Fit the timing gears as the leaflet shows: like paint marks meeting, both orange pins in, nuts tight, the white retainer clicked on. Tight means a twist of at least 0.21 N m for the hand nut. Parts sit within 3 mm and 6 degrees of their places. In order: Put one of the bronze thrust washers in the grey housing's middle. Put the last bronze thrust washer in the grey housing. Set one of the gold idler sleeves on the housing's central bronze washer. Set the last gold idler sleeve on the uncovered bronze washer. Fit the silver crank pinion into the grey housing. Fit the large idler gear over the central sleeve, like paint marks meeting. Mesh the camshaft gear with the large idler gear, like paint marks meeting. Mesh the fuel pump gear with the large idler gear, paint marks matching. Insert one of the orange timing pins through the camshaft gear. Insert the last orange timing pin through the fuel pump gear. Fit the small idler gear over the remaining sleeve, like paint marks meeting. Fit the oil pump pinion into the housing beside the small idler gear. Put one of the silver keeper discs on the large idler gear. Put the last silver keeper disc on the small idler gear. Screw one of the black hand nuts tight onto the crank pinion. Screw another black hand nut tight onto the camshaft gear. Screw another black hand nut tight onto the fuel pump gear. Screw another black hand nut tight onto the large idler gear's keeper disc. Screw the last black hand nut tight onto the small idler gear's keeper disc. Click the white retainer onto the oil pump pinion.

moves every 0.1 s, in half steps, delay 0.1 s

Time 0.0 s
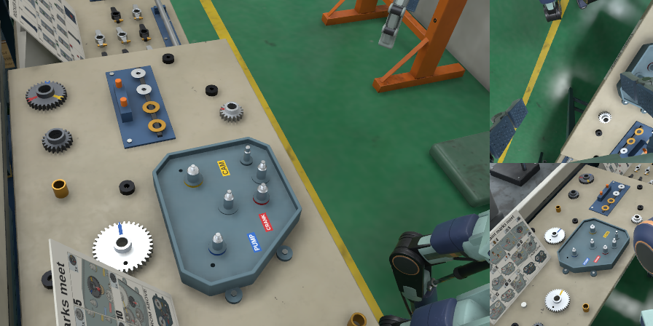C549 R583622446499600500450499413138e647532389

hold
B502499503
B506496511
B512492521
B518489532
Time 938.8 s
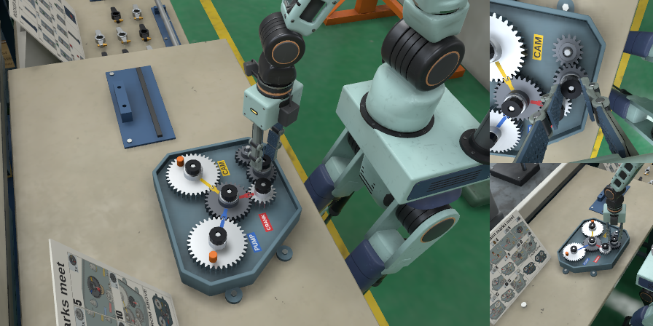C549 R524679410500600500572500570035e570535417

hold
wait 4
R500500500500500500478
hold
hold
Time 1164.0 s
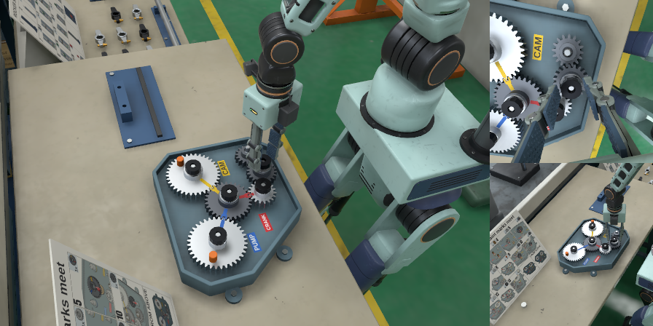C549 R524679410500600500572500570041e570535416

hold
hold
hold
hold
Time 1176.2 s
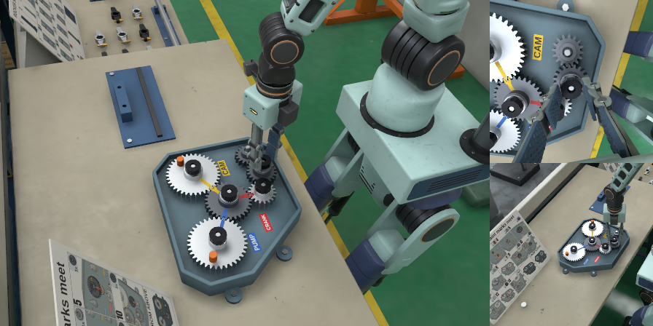C549 R524679410500600500572500570033e570535416

hold
hold
hold
hold
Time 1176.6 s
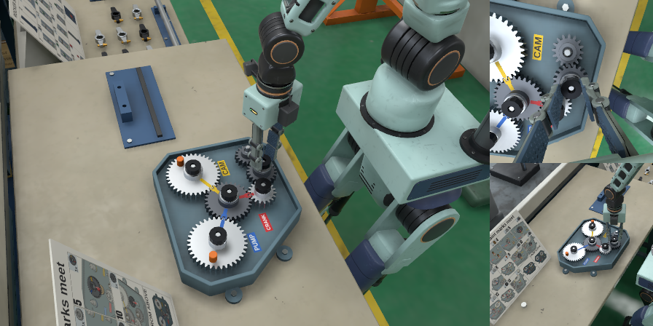C549 R524679410500600500572500570031e570535416

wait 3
R500500500500500500514
R500500500500500500509
hold
hold
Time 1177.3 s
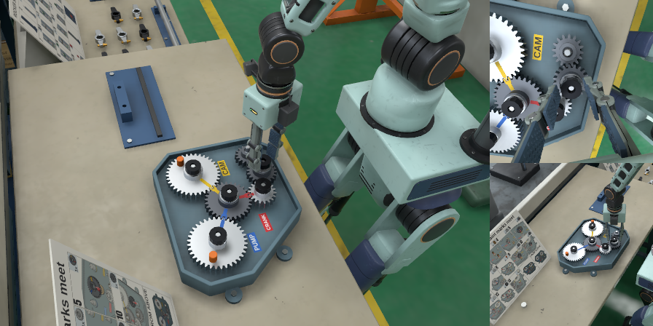C549 R524679410500600500572500570040e570535416

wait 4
R500500500500500500478
hold
hold
hold
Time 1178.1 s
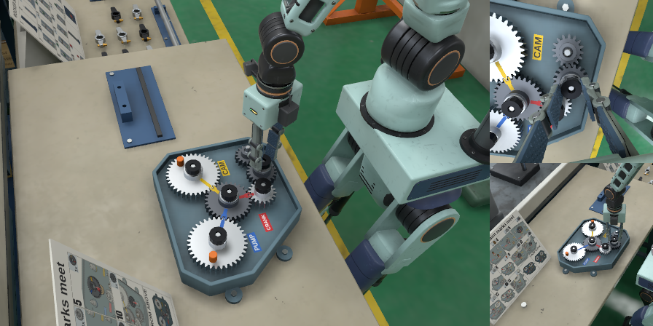C549 R524679410500600500572500570032e570535416

hold
hold
hold
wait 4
R500500500500500500515
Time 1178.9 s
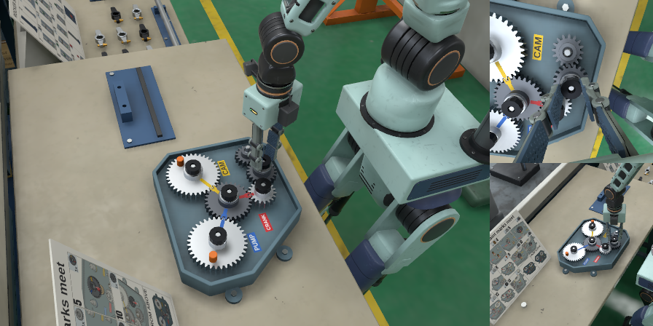C549 R524679410500600500572500570031e570535416

R500500500500500500509
hold
hold
hold
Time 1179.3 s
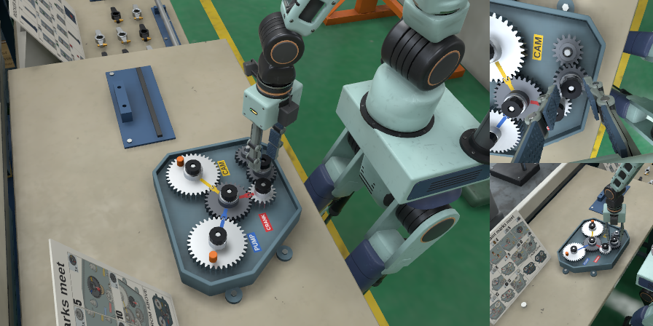C549 R524679410500600500572500570041e570535416

hold
hold
hold
R500500500500500500478
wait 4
